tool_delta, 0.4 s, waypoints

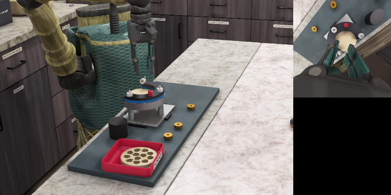R -34 499 1394, 0 100 0, -99 0 -16, 28. Camera 1700, -2 40 92, 100 5 0

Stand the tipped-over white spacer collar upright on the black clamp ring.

R477514523500499576500
